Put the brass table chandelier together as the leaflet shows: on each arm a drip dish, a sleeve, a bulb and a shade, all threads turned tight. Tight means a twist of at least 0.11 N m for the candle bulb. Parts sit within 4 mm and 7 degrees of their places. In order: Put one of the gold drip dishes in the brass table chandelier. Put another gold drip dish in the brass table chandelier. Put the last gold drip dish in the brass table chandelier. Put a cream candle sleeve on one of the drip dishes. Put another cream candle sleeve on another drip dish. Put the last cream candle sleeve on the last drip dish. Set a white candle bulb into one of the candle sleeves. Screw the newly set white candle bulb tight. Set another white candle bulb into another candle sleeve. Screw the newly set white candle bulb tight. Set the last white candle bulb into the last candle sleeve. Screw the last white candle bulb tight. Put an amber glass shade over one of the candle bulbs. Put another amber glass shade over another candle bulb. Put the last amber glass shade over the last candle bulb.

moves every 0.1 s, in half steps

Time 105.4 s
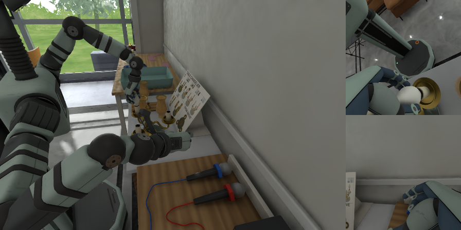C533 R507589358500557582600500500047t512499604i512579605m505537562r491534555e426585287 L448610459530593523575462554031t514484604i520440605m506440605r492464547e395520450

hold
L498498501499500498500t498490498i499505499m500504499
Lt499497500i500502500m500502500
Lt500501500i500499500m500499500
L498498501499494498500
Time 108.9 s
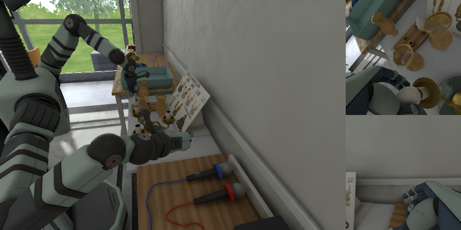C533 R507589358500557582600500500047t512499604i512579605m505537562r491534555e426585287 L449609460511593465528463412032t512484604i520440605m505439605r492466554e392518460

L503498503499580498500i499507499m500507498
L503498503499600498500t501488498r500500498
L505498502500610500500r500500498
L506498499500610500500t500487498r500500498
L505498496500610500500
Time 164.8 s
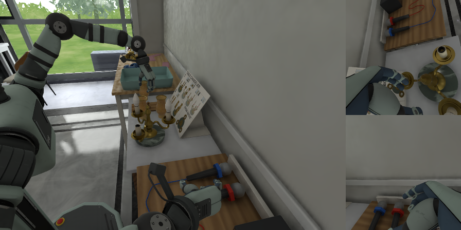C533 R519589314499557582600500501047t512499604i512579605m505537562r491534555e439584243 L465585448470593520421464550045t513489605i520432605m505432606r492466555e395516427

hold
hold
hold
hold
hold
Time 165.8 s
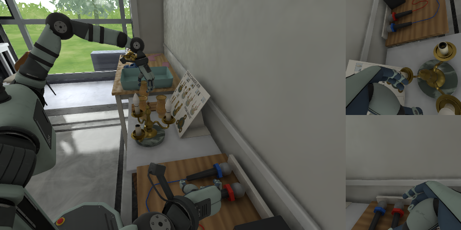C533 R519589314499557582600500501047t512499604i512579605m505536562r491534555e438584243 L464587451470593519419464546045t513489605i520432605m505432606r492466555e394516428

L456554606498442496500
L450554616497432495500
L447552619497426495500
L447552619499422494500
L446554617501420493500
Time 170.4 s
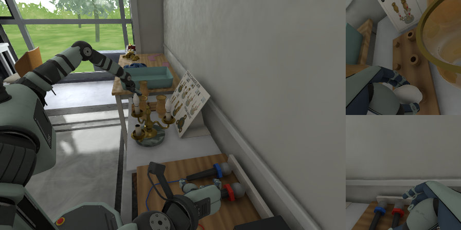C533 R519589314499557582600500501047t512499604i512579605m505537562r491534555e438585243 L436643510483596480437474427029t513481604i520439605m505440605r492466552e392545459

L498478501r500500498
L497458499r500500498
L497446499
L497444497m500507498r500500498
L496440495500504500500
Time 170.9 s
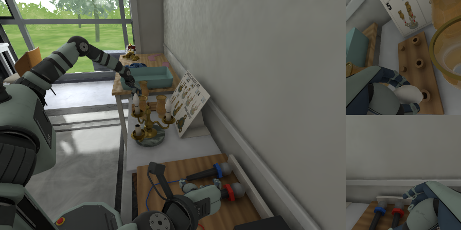C533 R519589314499557582600500501047t512499604i512579605m505537562r491534555e438585243 L436633510483597480436474427029t513482604i520440605m505441605r492466550e390538457

L493434490500510500500
L487422471500522500500r500499498
L478410448500536500500
L471404432500546500500
L469410419500552500500
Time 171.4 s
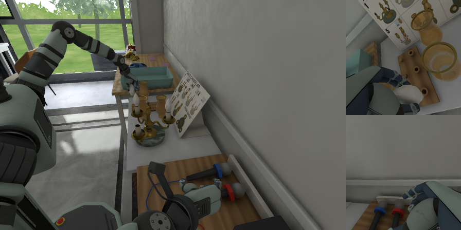C533 R519589314499557582600500501047t512499604i512579605m505537562r491534555e438585243 L432613501479597485421474444029t513482604i520440605m505441605r492465547e381522449

L476424410500554500500r500499499
L486438398500556500500
L500454385498556501500
L509468377498556501500
L519482374500550500500
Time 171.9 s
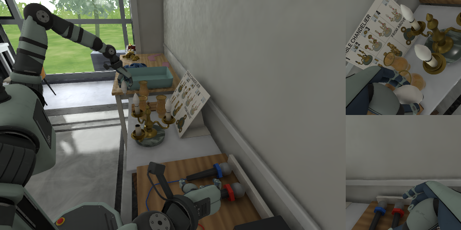C533 R519589314499557582600500501047t512499604i512579605m505537562r491534555e438584243 L430598473475597498404475489029t513482604i520440605m505441605r492464547e372508433

L526492376500542500500
L534500379498524501500
L544504381498510501500
L556506386
L563508392
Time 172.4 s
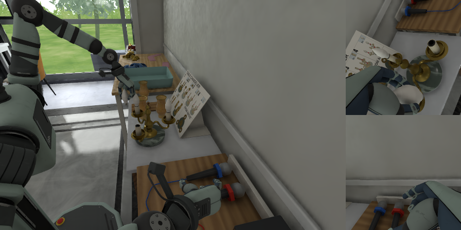C533 R519589314499557582600500501047t512499604i512579605m505537562r491534555e438584243 L441598442474597503404474508029t513482604i520440605m505441605r492464547e377504419

L567510406
L566510423
L555508446
L539506465
L517502484
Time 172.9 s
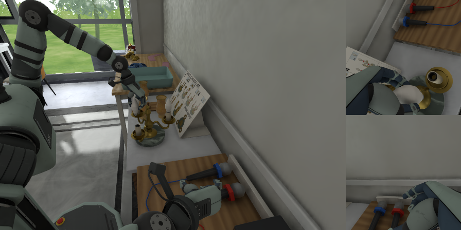C533 R519589314499557582600500501047t512499604i512579605m505537562r491534555e438584243 L456600425474596503404474508029t513482604i520440605m505441605r492464547e387507411

L502502495499500498500
hold
hold
L498498501
L498498501t502487497r500499500
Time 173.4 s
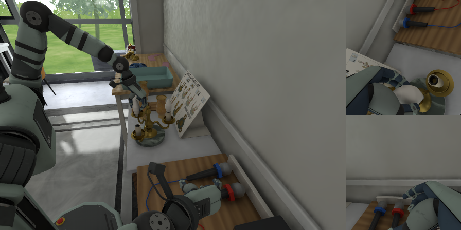C533 R519589314499557582600500501047t512499604i512579605m505537562r491534555e438584243 L458600423475597502404474508029t513482604i520440605m505441605r492464547e388508411

L499500487499500498500
L502502466497500495500
L506506451497500493500
L504512452497500493500
L502518466497500495500
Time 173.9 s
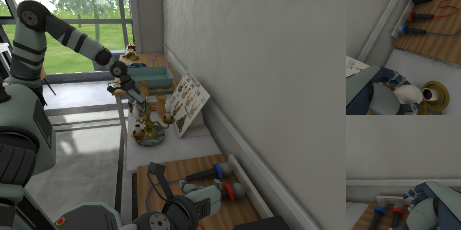C533 R519589314499557582600500501047t512499604i512579605m505537562r491534555e438584243 L459602414479598500403479509029t514482604i520440605m505441605r492463547e388507408

L500522485
L499520498
L496518502
L496510502
hold
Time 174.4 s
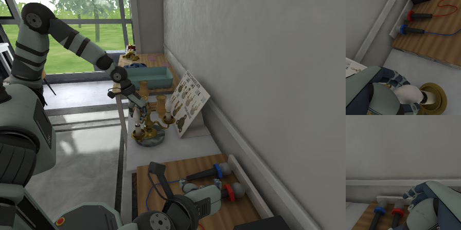C533 R519589314499557582600500501047t512499604i512579605m505537562r491534555e438584243 L460607413480598500402480509029t514482604i520440605m505441605r492463547e391509408

hold
L498500501
hold
L496502502
L496506502
L496510500
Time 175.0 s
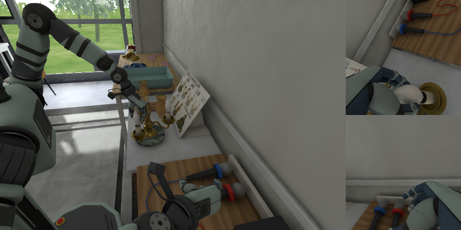C533 R519589314499557582600500501047t512499604i512579605m505537562r491534555e438584243 L459608413479598500403480509029t514482604i520440605m505441605r492463547e392509408

L497512499
L498510501
L496498502
hold
hold
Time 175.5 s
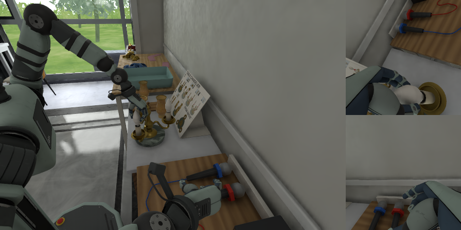C533 R519589314499557582600500501047t512499604i512579605m505537562r491534555e438584243 L460609413479598500403480509029t513483604i520441605m505442605r492463547e392510408

L497498499
hold
hold
L498500501500518500500
L497500499500538500500
L499500498500562500500
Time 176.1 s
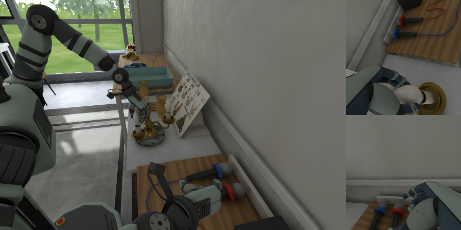C533 R519589314499557582600500501047t512499604i512579605m505537562r491534555e438584243 L460609413480598503404480521029t514483604i520441605m505442605r492463547e393510410

L499500498500578500500
L499500498499592498500t500486497m500505498
L498500496499602498500
L498500496502608499500
L497500497502608499500
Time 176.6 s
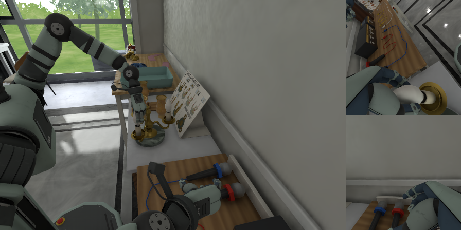C533 R519589314499557582600500501047t512499604i512579605m505537562r491534555e438584243 L460609412490598518460480589029t514483604i520441605m505442605r492463547e399516419

L497500497500608500500
L497500497500608500500
L496500500502608499500t498486498
L496500500502606499500
L496500500502600499500
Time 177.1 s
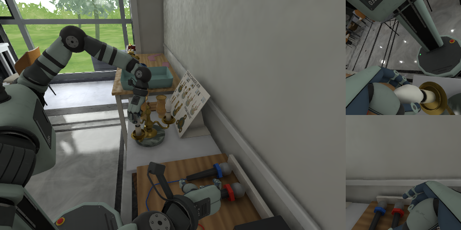C533 R519589314499557582600500501047t512499604i512579605m505537562r491534555e438584243 L459609412509598518551480584029t514482605i520440605m506442605r492463547e409525418

L496502500500590500500
L497502499500570500500
L497502499500550500500
L499502498502528499500
hold
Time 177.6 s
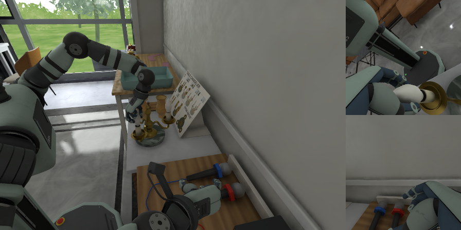C533 R519589314499557582600500501047t512499604i512579605m505537562r491534555e438584243 L459609412516598512584480551029t514482605i520440605m506441605r492463547e414530412

L500500500
hold
L500500500499498498500t498490498i499507499m500504499
L498500501497498497500t500497500i500502500m500502500
L496498502t500501500i500499500m500500499
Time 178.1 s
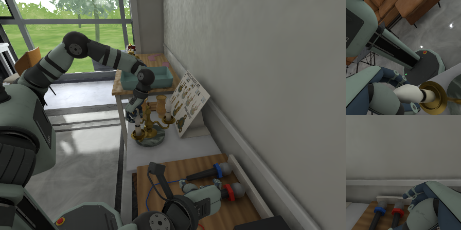C533 R519589314499557582600500501047t512499604i512579605m505537562r491534555e438584243 L459609412517598511584480551030t514482605i521439606m506441605r492463547e414529412

Lm500499500
L496500500499494498500t500501500i500499500
L496500500502472495500t500501500i500499500m500499500
L497498497506444493500t500503500i500497500m500497500
L498498496509414491500t500507500i500494500m500494500r500501502
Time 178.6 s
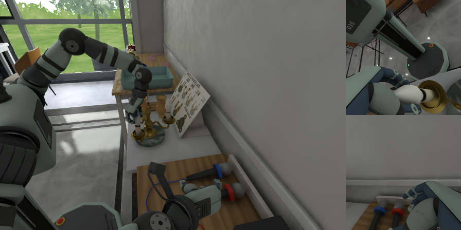C533 R519589314499557582600500501047t512499604i512579605m505537562r491534555e438584243 L459609412517597518566475571036t513485605i521436606m506438605r492463547e411526411

L500498496512392492500t500506500i499495500m500494500r500502505
L503498497515382493500t499503500r500502506e464460493
L503500497516382497500r500502506
L504500500512380501500r500501504
L505498502505380502500r500500503
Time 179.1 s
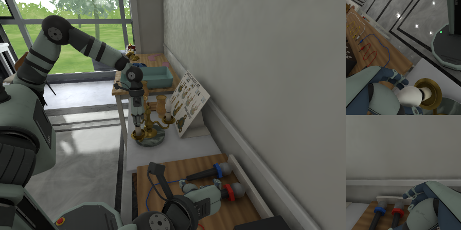C533 R519589314499557582600500501047t512499604i512579605m505537562r491534555e438584243 L459609411492593535480464591044t513489605i520432606m506433605r492466554e403517408

L504498505502380499500e476482505
L503498505500380500500r500500501
L501498506498380501500
L501498506498380501500
L501498506500382500500e487490500
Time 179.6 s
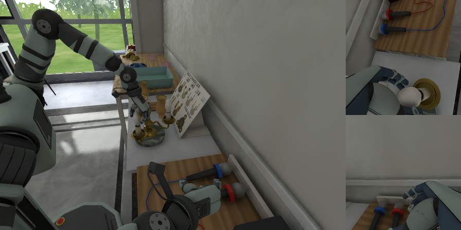C533 R519589314499557582600500501047t512499604i512579605m505537562r491534555e438585243 L460609412463593506409462515044t513489605i520432606m506433605r492466555e397513408

L497500508500380500500
L495498509499380498500
L493498510500380500500e502500495
L492500506498380501500e509506505
L492500506498380501500e514510502
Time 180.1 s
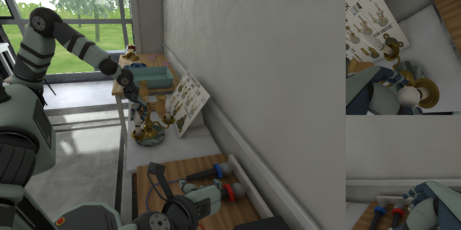C533 R519589314499557582600500501047t512499604i512579605m505537562r491534555e438584243 L460609412477592469443462427044t513489605i520432606m506433605r492466555e396512408

L491500504500378500500
L492500502500386500500
L494500501500428500500e518516516
L496498502500472500500e514516535
Le513516542
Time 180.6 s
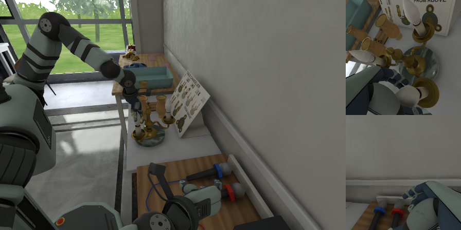C533 R519589314499557582600500501047t512499604i512579605m505537562r491534555e438584243 L459609413500593462500462407044t513489605i520432606m506433605r492466555e400515412

Le512518541
L497500499500500500500e514522540
L496500500500482500500t500497500i500504500m500504500e515522528
L494498501500456500500t500493500i500507500m500507500
L494498501500456500500t500490500i500510500m500510500
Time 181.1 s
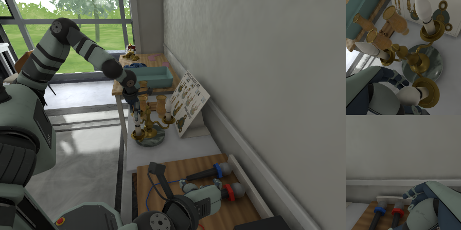C533 R519589314499557582600500501047t512499604i512579605m505537562r491534555e438584243 L459609413507593463518462409036t513486605i520437606m506437605r492466555e403520420

L496500500500476500500t500488500i500511500m500511500
Lt500498499i500502499m500501499
Lt501493498i499502499m499503498r500500499
L499500498500518500500t502488496i499504498m499505497r500500497
L500498500500546500500t501490498i499504499m499505499
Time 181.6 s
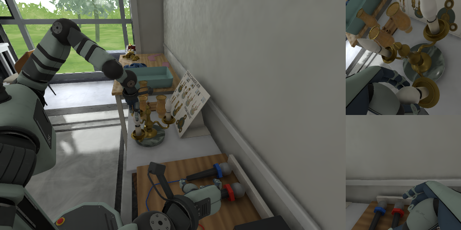C533 R519589314499557582600500501047t512499604i512579605m505537562r491534555e438584243 L459609413506593463515462409031t513482604i520439605m505438605r492466554e403520420

L502498499500576500500m500505499
L504498500499602498500r500500498
L504498498499616498500r500500498
L505498496501618497500r500500498
L505498496502620499500
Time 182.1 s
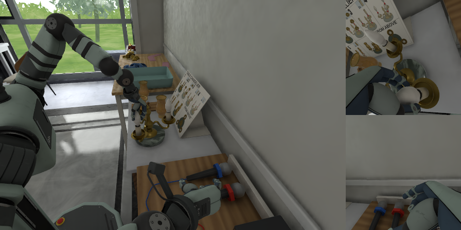C533 R519589314499557582600500501047t512499604i512579605m505537562r491534555e438584243 L460609412474593473434463434032t513483604i519439605m505438605r492466551e398516422

L502498495502622499500r500500498
L502498495500620500500e490504527
L501498493500620500500r500500498
L499498494500622500500t499489498i500504499r500499498
L497498495500620500500t499487497i500504499
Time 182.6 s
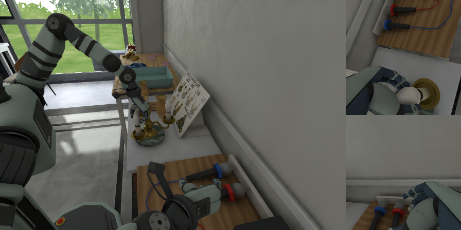C533 R519589314499557582600500501047t512499604i512579605m505537562r491534555e438584243 L460609412464593511412463528032t514484605i520440605m505439605r492466548e396517426

L496498495500620500500t499486497i500505499m500505498
L495498494501620497500t498486497r500499499
L496498495501622497500
L494498496502622499500r500499499
L492498497503620501500m500504499
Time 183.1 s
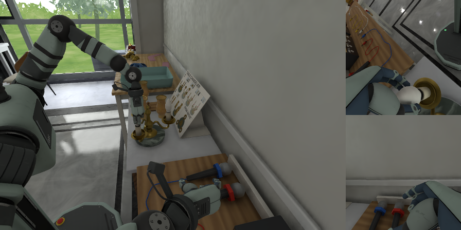C533 R519589314499557582600500501047t512499604i512579605m505537562r491534555e438584243 L459609412494593537483463591031t514483605i520440605m505440604r492464547e399518424

L493500499503620501500
L494500501502620499500
L492498502502622499500
L495498503503610501500e517502450
L496500502503588501500
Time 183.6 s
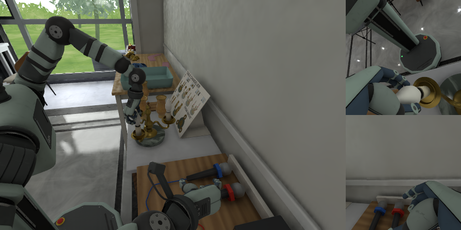C533 R519589314499557582600500501047t512499604i512579605m505537562r491534555e438584243 L459609412528593524569463562031t514483605i521439605m505439605r492464547e403518412

L496500502502556499500
L497500499502526499500t496488497
hold
hold
L499498498t497491498i499504499m500504499
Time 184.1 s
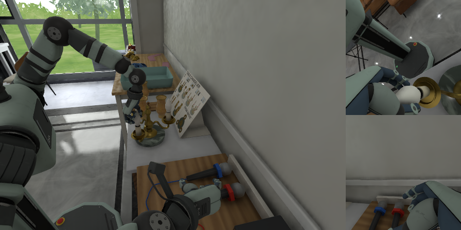C533 R519589314499557582600500501047t512499604i512579605m505537562r491534555e438584243 L459609412532593519579463549031t514483604i521439605m505439605r492464547e404518408

L498498496503498501500t500498500i500501500m500501500
Lt501500500i500499500m500499500
L498498496502494499500t500501500
L499498498502472499500i500499500m500499500
L499498498500444500500t499501500i500499500m500499500
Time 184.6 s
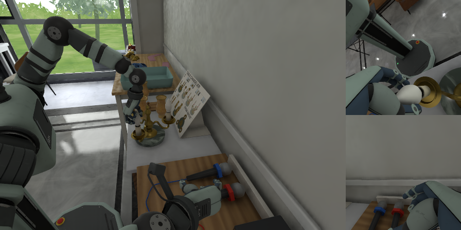C533 R519589314499557582600500501047t512499604i512579605m505537562r491534555e438584243 L459609411529593524572462558035t514485605i521437605m505438605r492464547e404518409

L499498498500412500500t500503500i500497500m500496500
L502498499500390500500t500505500i499495500m500495500r500501503
L502500499500382500500i499496500r500501504e486504559
L504500498499382498500t499502500r500500506
L504498500499380498500r500501505
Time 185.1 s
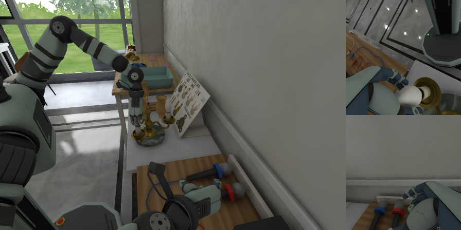C533 R519589314499557582600500501047t512499604i512579605m505537562r491534555e438584243 L459609411497592538491462592044t513489605i520433605m505433605r492465551e400518422

L505498502500380500500r500501504
L504498505498380501500r500501503
L503498505497378499500
L501498506499378498500
L499498507500380500500
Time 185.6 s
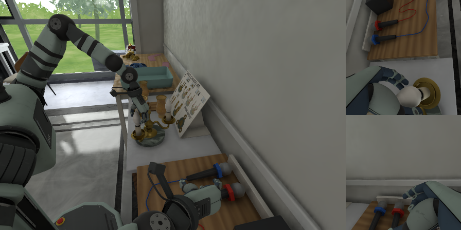C533 R519589314499557582600500501047t512499604i512579605m505537562r491534555e438584243 L460609412465593514414462534044t513489605i520433605m505433605r492466555e396517428

L499498507500382500500
L500500509499380498500
L497500508499378498500
L493500508500380500500e515506484
L492498506500380500500
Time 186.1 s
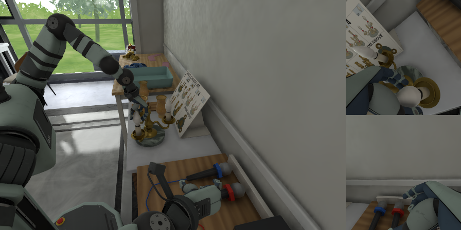C533 R519589314499557582600500501047t512499604i512579605m505537562r491534555e438584243 L459609413471593476429462440044t513489605i520433605m505433605r492466555e397517425

L492498506499380498500
L491500504499380498500
L490500502500382500500t500498500i500502500m500501500
L491500500500400500500t500495500i500505500m500505500
L493500499500424500500t500491500i500508500m500508500
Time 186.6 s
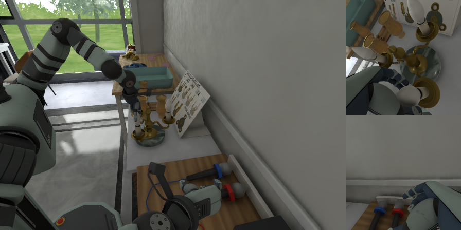C533 R519589314499557582600500501047t512499604i512579605m505537562r491534555e438584243 L459609413504593463511463408039t513487605i520435605m505435605r492466555e403520421

L494498501500458500500t500489500i500510500m500511500
L496498502500484500500t500489500i500511500
Lt500498499i500501499m500501499
L497500499500506500500t501492498i499501499m500502498r500500499
L499500498500528500500t502487496i499503498m500504497r500500497
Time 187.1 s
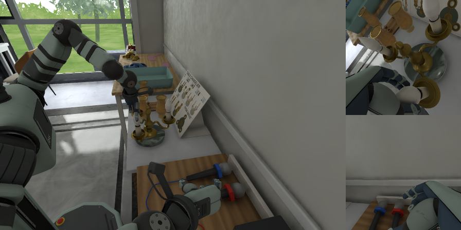C533 R519589314499557582600500501047t512499604i512579605m505537562r491534555e438584243 L459609413508593464520463409032t513483605i520438605m506438605r492466555e404521420

L501498502500556500500i499505499
L503498501500586500500t501487498i499508499m500507499
L504498500499608498500t500488498r500500498
L506498499499618498500r500500498
L505498497500620500500r500500498
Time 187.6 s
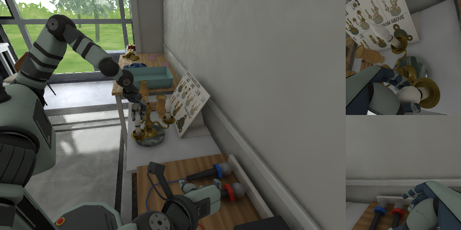C533 R519589314499557582600500501047t512499604i512579605m505537562r491534555e438584243 L459609413477593471443463427031t513483605i520440605m505439605r492466551e399517422

L504498494501620502500e485498525
L501498493500620500500t500486497i499506499r500500498
L501500493498622501500
L499498494500620500500
L497498493500620500500r500499498
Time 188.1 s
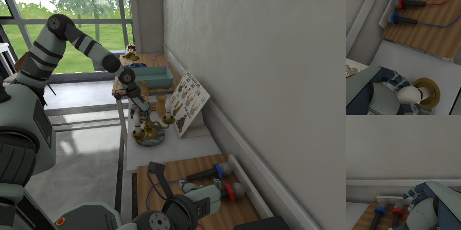C533 R519589314499557582600500501047t512499604i512579605m505537562r491534555e438584243 L460609412463593507408463515031t513483605i520440605m505439605r492466549e396517427

L497498493500620500500
L495500494501622502500
L493500494501620502500
L491500495501622502500r499499500
L492500497500620500500
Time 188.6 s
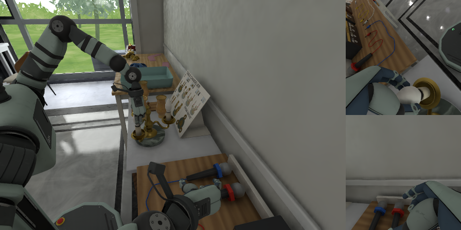C533 R519589314499557582600500501047t512499604i512579605m505537562r491534555e438584243 L459609412485593534462462585031t514483605i520440605m506440605r492465547e398518425

L490500498502622499500
L491500500503622501500
L492500502503620501500
L493500503503616501500t498486497
L493500503503600501500
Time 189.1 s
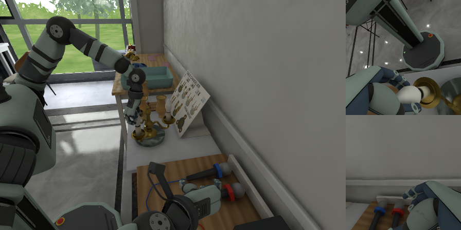C533 R519589314499557582600500501047t512499604i512579605m505537562r491534555e438584243 L459609412523593530556462574031t515483605i520439605m506440605r491464547e403518414

L495500503503578501500
L496500502500544500500
L497500499500516500500
L497500499502502499500t496486497i500506499
hold
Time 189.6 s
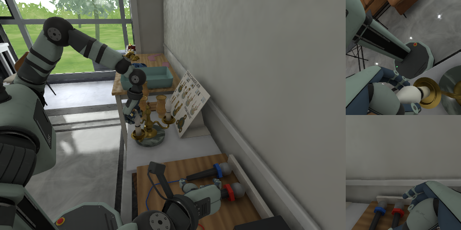C533 R519589314499557582600500501047t512499604i512579605m505537562r491534555e438584243 L458609412532593519579463548031t514483605i520439605m506440605r491464547e404518408

Lt497490498i500504499m500504499
L499500498t500497500i499501500m500501500
Lt501500500i499500500m499500500
L499500498502498499500t501501500i499499500m500499500
L499500498502494499500
L499500498502472499500t500501500i500499500m500499500e499502522
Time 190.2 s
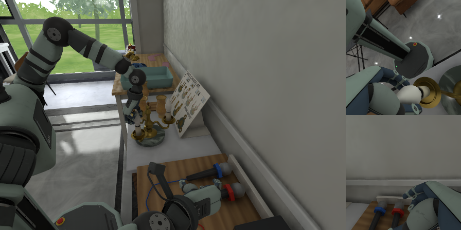C533 R519589314499557582600500501047t512499604i512579605m505537562r491534555e438584243 L459609412532593520579462549035t515485605i520437606m506438605r491464547e404518407

L499500498500444500500t500503500i500497500m500497500
L501498497499412498500t499506500i500494500m500495500r500501502
L502498499499390498500m500495500r501502505
L504498498500382500500t499502500i500497500r501502506
L504500498500380500500r501501505
